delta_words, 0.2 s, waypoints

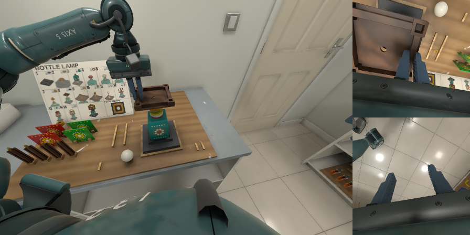R 425 205 184, -1 100 0, 64 0 77, 63. L -131 220 346, 0 100 -1, -98 0 -22, 9. Base. Head 12 43. Camera 476, 0 68 73, 100 0 0

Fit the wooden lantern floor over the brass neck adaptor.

R right 0 L right 1 down 4 near 1 tipaway 1 cw 1 close 9 B500500500
